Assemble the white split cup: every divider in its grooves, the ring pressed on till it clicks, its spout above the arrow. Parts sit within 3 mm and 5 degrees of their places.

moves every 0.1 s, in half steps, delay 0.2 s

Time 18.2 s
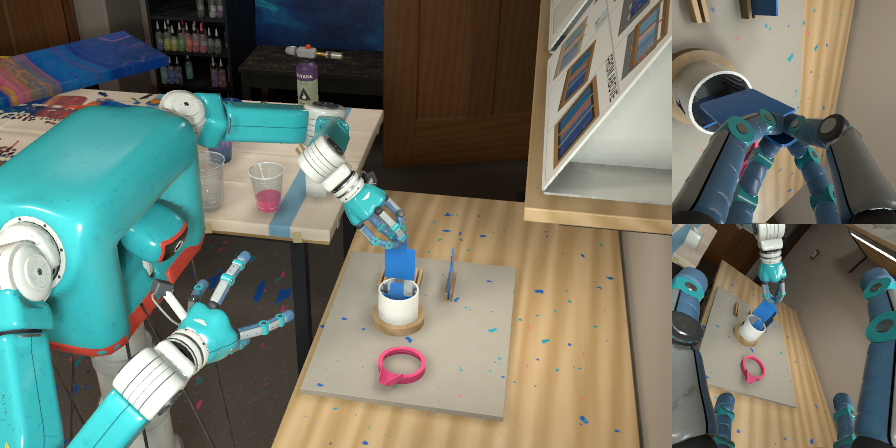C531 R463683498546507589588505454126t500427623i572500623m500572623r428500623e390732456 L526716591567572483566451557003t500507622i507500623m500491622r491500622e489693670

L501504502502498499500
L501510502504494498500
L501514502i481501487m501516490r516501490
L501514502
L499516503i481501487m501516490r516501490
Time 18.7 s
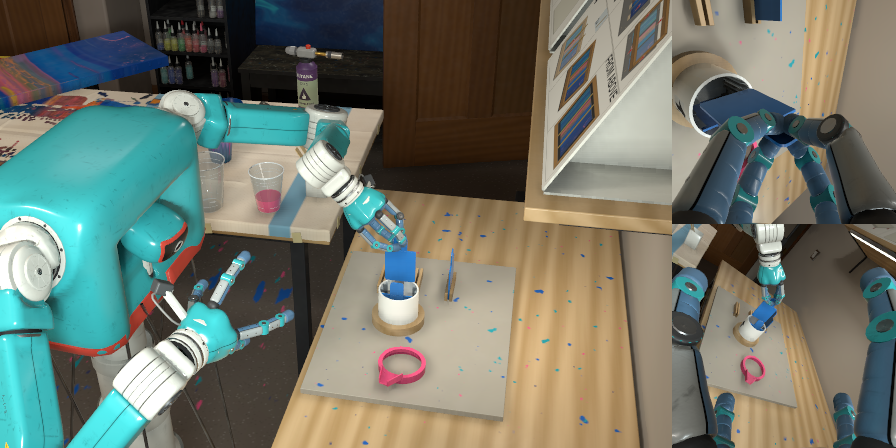C531 R463683498546507589588505454126t500427623i572500623m500572623r428500623e390732456 L526719591568572486564450558003t500507622i507500623m500491622r491500622e489694669

L498518501i481501487m501516490r516501490
L497526499i481501487m501516490r516501490
L498534501i481501486m501516490r516501490
L498544501i481501486m501516490r516502490
L498548501i481502487m501516490r516502490e491520504
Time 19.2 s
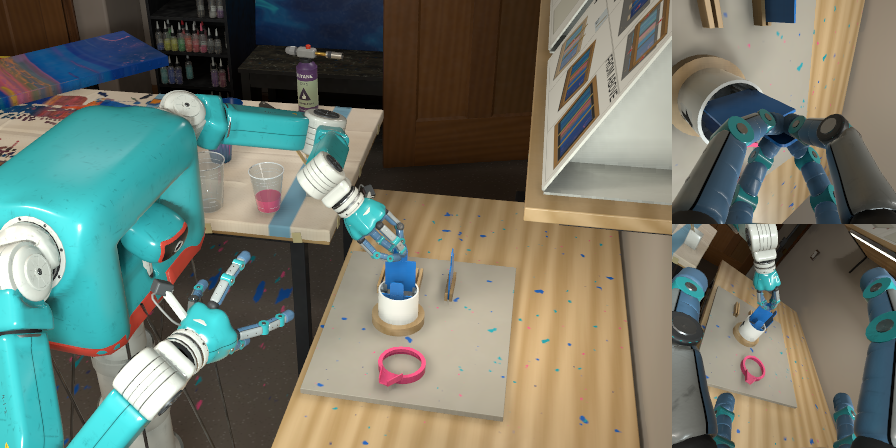C531 R463683498546507589588505454126t500427623i572500623m500572623r428500623e390732456 L526726591568572486564450558003t500507622i507500623m500491622r491500622e488698670

L497542499i481502487m501516490r516502490
L498534501t500491494i485501491m501512493r512501493
L498524501t500497498i495500497m500504498r504500498
L500510500t500501500i501500500m500499500r499500500
Lt500502500i502500500m500498500r498500500
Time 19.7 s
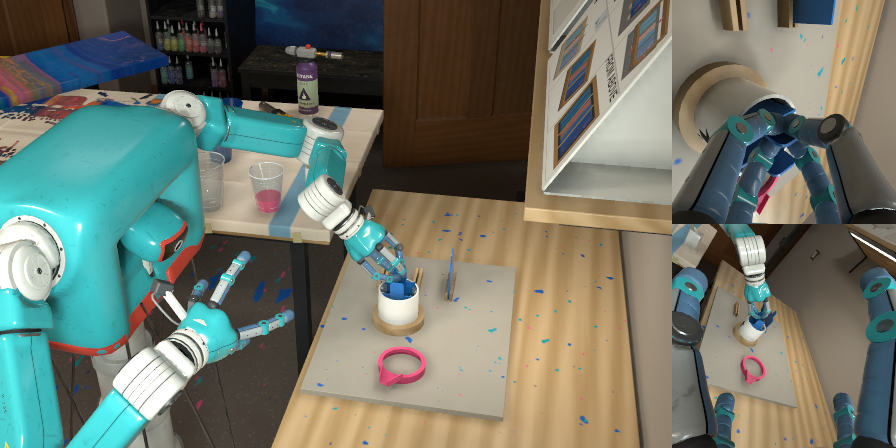C531 R463683498546507589588505454126t500427623i572500623m500572623r428500623e390732456 L526737591568572487564450558004t500507622i507500623m500491622r491500622e486703671

L498498501t500503500i503500500m500497500r497500500
L498498501t500504500i504500500m500496500r496500500
Lt500507500i507500499m500494500r494500500
Li506500500
Lm500498500r498500500
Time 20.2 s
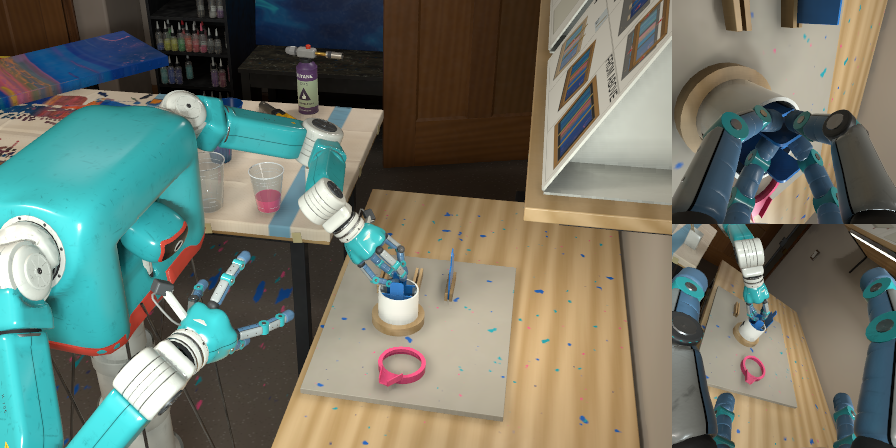C531 R463683498546507589588505454126t500427623i572500623m500572623r428500623e390732456 L526737591568572486564450558014t500513623i512500623m500486622r486500622e486704671

L498494501m500500501r500500501
L498480501
L498464501t500505500i506500500m500495500r495500500
L501454502500504500500t500506500i507500500m500494500r494500500
L505450507503510501500
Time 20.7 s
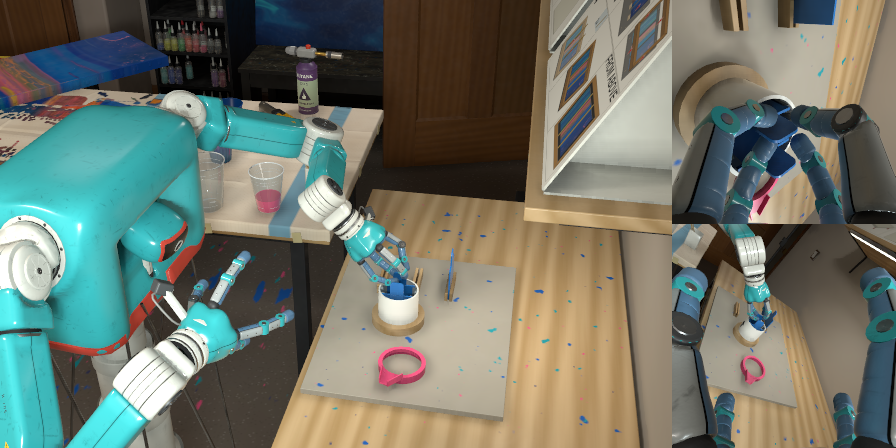C531 R463683498546507589588505454126t500427623i572500623m500572623r428500623e390732456 L526734591568572486564450558021t500517623i517500623m500483623r483500623e487702670

L514460511503520503500
L521476517504532505500
L528488523506542504500
L532496527507550506500e481458556
L536498532508556508500e480458553
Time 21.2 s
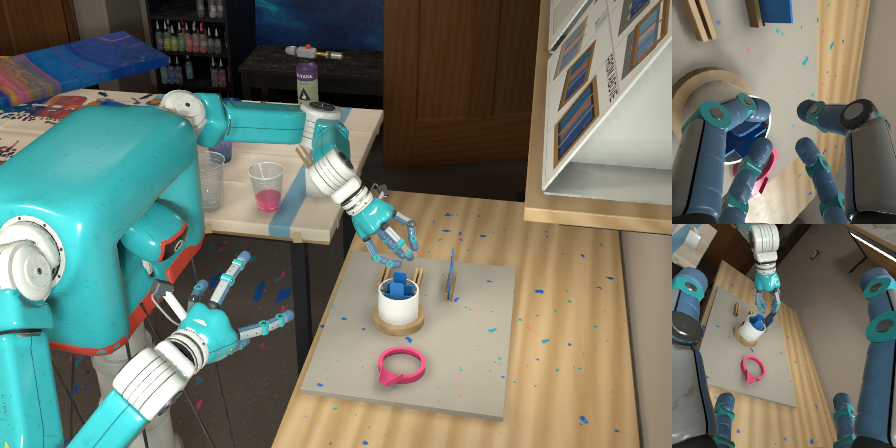C531 R463683498546507589588505454126t500427623i572500623m500572623r428500623e390732456 L530726594562574474577450540031t500522623i523500623m500478623r478500623e485694679

L539496533509558505500e483462540
L541496534509562505500e488470527
L542496536510564507500e496480511
L544496535510566507500
L542494532510566507500
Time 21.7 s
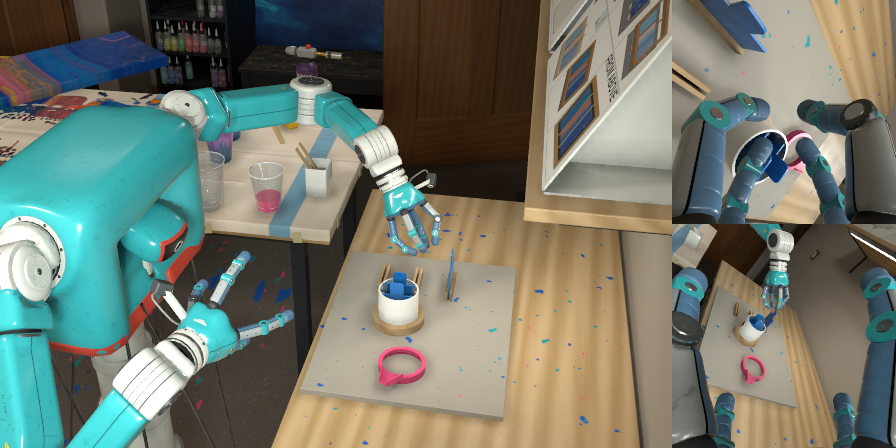C531 R463683498546507589588505454126t500427623i572500623m500572623r428500623e390732456 L541726603536581453588454489031t500522623i523500623m500478623r478500623e482685688

L539496529509562505500
L538496527507560506500
L535498526507554506500
L532496523508548503500
L527498521507540501500
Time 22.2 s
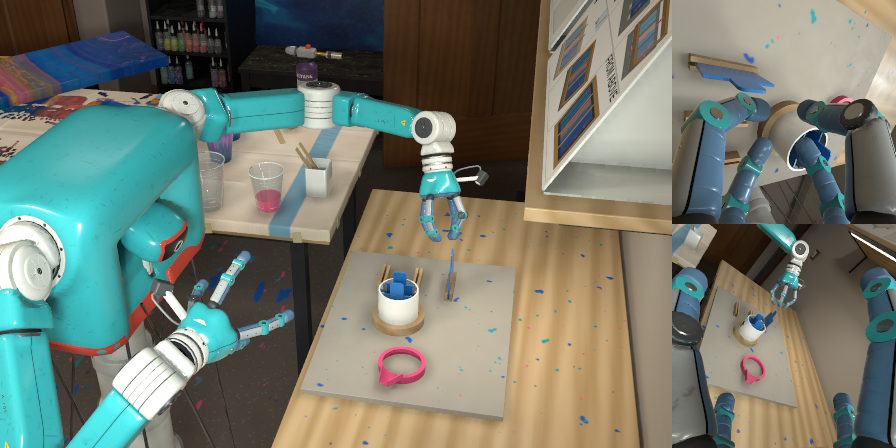C531 R463683498546507589588505454126t500427623i572500623m500572623r428500623e390732456 L551726611502586448570462440031t500522623i523500623m500478623r478500623e489684676

L521496517505532502500
L509498511503518501500
hold
hold
hold
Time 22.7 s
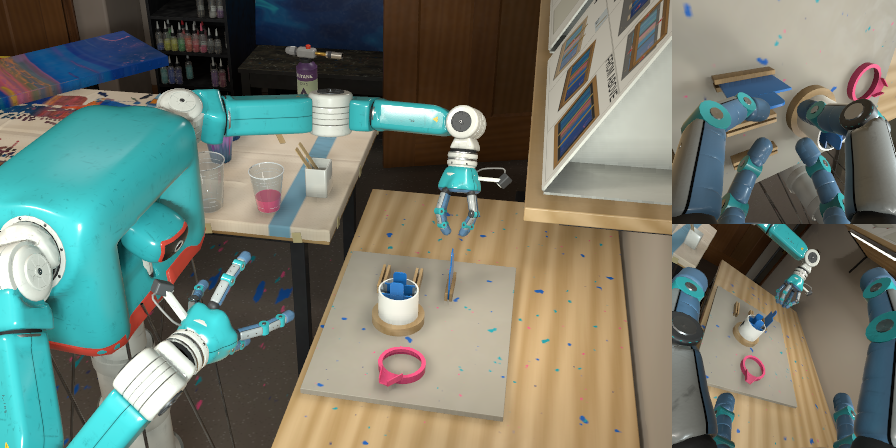C531 R463683498546507589588505454126t500427623i572500623m500572623r428500623e390732456 L555726614489587452555466424031t500522623i523500623m500478623r478500623e493682664

L498514495
L494532487t500497500i496500500m500504500r504500500
L494540487t500496500m500505500r505500500
L495536493i496500500m500505500r505500500
L497528497t500496500i495500500m500505500r505500500
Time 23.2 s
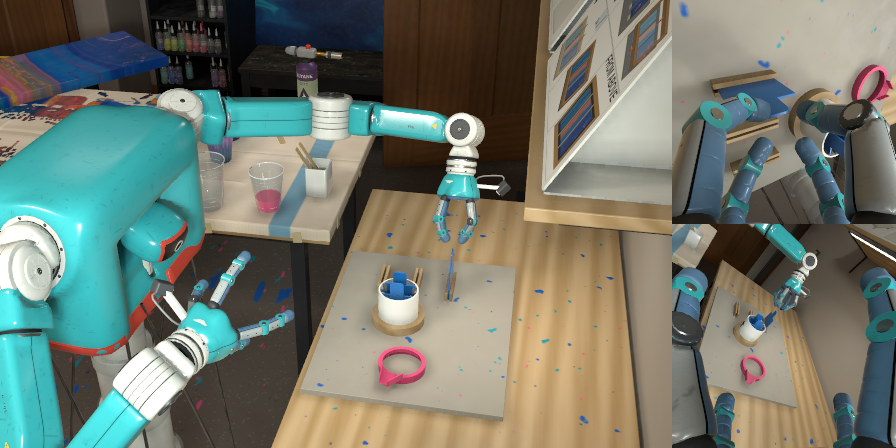C531 R463683498546507589588505454126t500427623i572500623m500572623r428500623e390732456 L555732612489587453555466424027t500520623i521500623m500480623r480500623e493685663

L498520501t500496500i495500500m500505500r505500500
L498510501i495500500m500505500r505500500
L498504501t500496501i495500500m500506500r505500500
Lt500496501i495500500m500506500r506500500
Lt500496500i495500500m500506500r506500500
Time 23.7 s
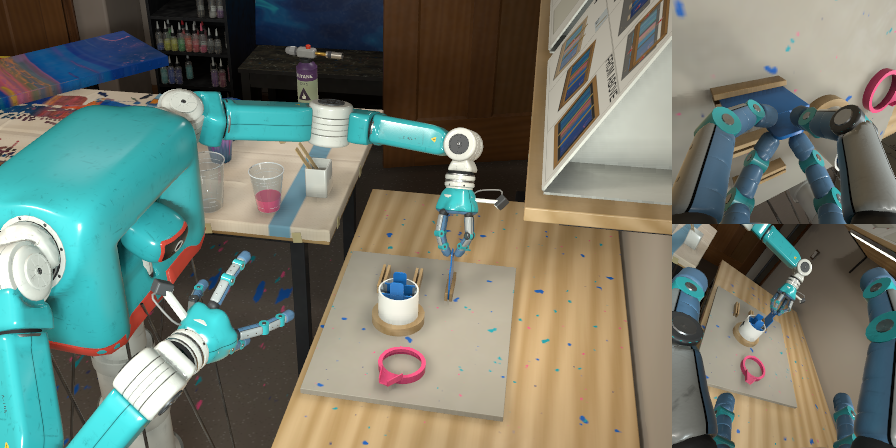C531 R463683498546507589588505454126t500427623i572500623m500572623r428500623e390732456 L555737612489587453555466424015t500515623i514500623m500487623r487500623e493688663

Lt500494500i495500500m500506500r506500500
Lt500494500i495500500m500506500r506500500
L498492501t500497498i495500497m500506497r505500497
L498474501t500493495i488500493m500513492r513500492
L497448497502496499500t500488491i482500487m500520485r519500486
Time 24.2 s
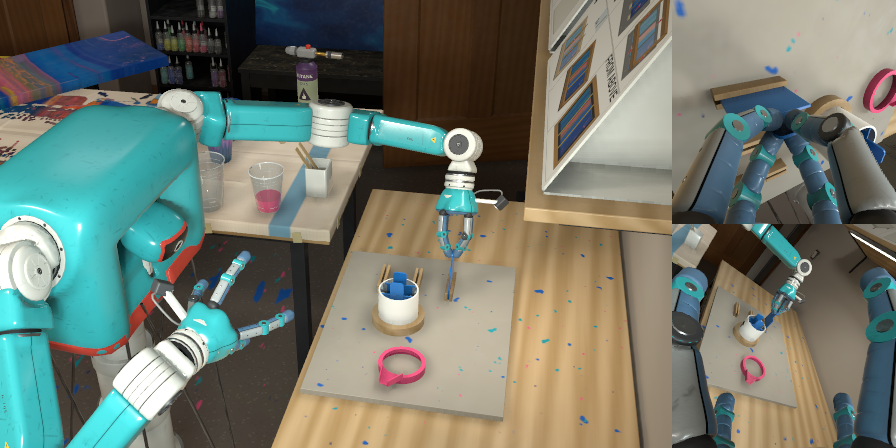C531 R463683498546507589588505454126t500427623i572500623m500572623r428500623e390732456 L555737612489587453555466424006t500510625i510500624m500491625r491500625e493688663

L486426489507482501500t500487492i481500488m500520486r520500486
L472412482510466502500r519500487
L461402471512452503500t500489493i483500489
L454400466514438502500
L447404460512428501500
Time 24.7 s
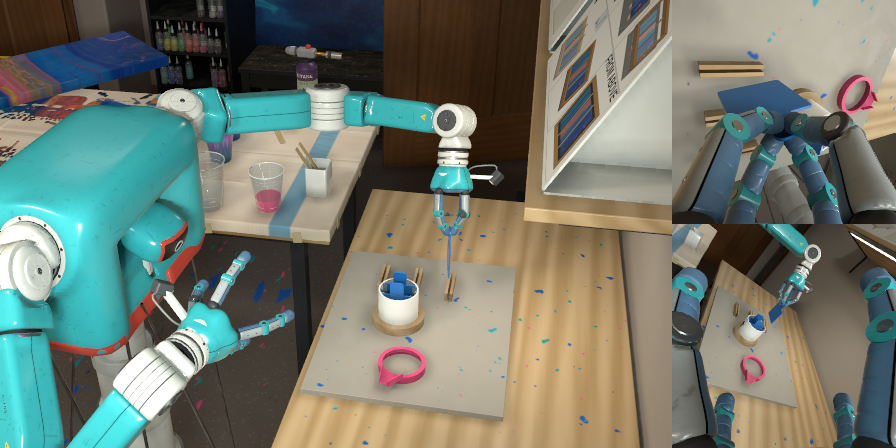C531 R463683499546507589589505454126t500427623i572500623m500572623r428500623e390732456 L549715607501591459575472440003t500509622i509500622m500493623r493500623e491678671

L441412456509422500500
L440430454505418498500
L440452452502416495500
L442486453497420493500
L446514458494424492500
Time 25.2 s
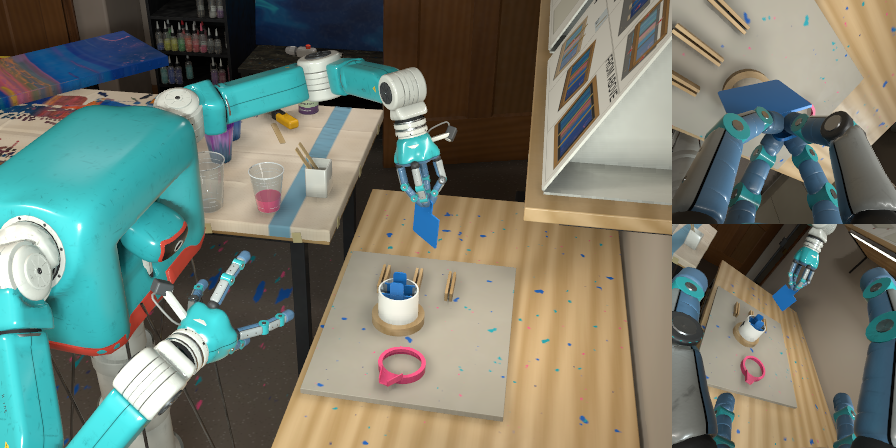C531 R463683498546507589589505454126t500427623i572500623m500572623r428500623e390732456 L536698596526593473596472498003t500509622i509500622m500493623r493500623e490664674

L453546464491432491500
L459568468491444489500
L471574478492460492500
L482562488494476496500
L491534495
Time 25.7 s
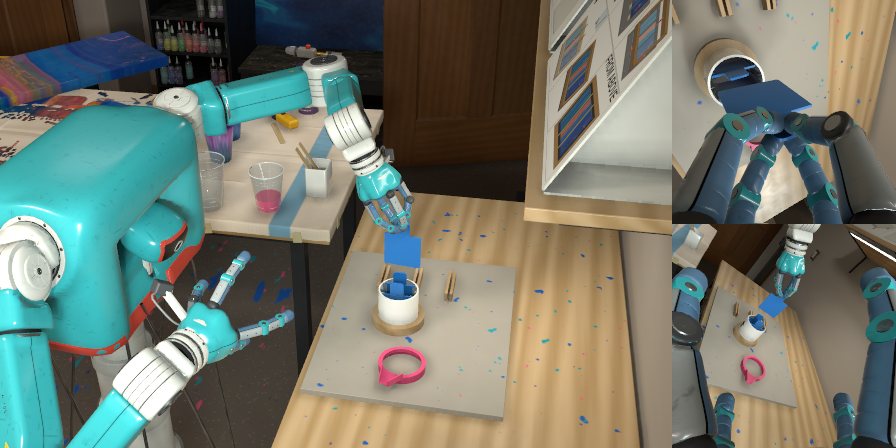C531 R463683498546507589588505454126t500427623i572500623m500572623r428500623e390732456 L525710587546588488579466550003t500509622i509500622m500493623r493500623e493668666

hold
L498498501500498500500
hold
L498498501
L498498501
